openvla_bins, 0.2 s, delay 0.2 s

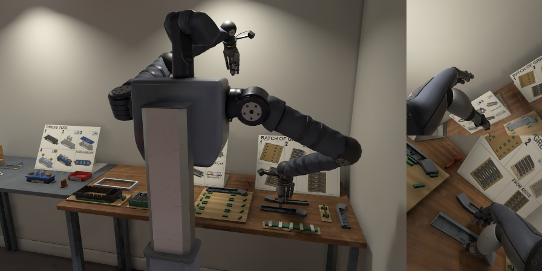R 355 302 1424, 2 97 25, 27 -25 93, 48, tips 15 16 124, 21 78 125, 4 78 125, -12 79 122, -27 81 109. L 154 -308 1526, 2 97 25, -25 25 -94, 96, tips 15 12 123, 21 -106 124, 4 -106 125, -13 -107 122, -28 -104 102. Base. Camera 705, -2 -97 -25

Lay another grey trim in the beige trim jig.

127 140 131 128 129 128 128 128 128 128 128 128 128 128 128 128 128 128 128 128 128 128 128 128 128 128 128 128 255 128 128 128 128 128 128 128 128 128 128 128 128 128 128 128 128 128 128
